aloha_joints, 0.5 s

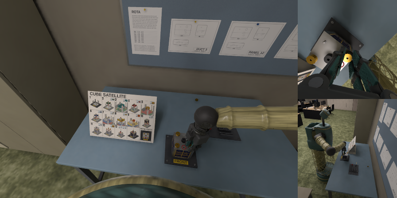R joints 102 43 66 137 85 73 151, 484 -93 138, 0 0 -100, -85 -52 0, 20. Torso joints 715. Base. Camera 129 24 749, 70 22 -68, 30 -95 0
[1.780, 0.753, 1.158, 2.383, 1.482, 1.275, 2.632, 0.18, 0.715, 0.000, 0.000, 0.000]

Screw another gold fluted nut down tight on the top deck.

[1.799, 0.749, 1.141, 2.383, 1.489, 1.262, 2.098, 0.31, 0.714, 0.000, 0.000, 0.000]
